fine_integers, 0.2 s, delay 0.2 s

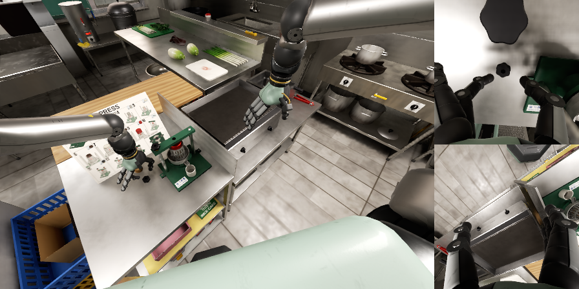R 514 -301 332, 0 0 -100, 0 100 0, 126, tips 0 -75 145, 23 74 147, 0 74 147, -23 74 147. L 565 231 66, -1 1 -100, 50 -87 -1, 46, tips 0 33 144, 23 -102 129, 0 -31 147, -23 -102 129. Base. Camera 130 -18 726, 61 -15 -78, -24 -97 0
51399,-30131,33232,-11,-31401,-4,12610,0,-7531,14509,2303,7363,14674,0,7363,14674,-2303,7364,14674,56505,23134,6638,-30245,-8122,162,4584,0,3293,14445,2303,-10243,12917,0,-3061,14654,-2303,-10220,12949,0,0,0

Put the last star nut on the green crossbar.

51398,-30164,33216,-10,-31408,-13,12610,0,-7528,14510,2303,7360,14675,0,7360,14675,-2303,7360,14675,56436,23105,5404,-30259,-8127,99,4633,0,3348,14448,2303,-10302,12841,0,-3080,14653,-2303,-10183,12991,-13,-4,-4
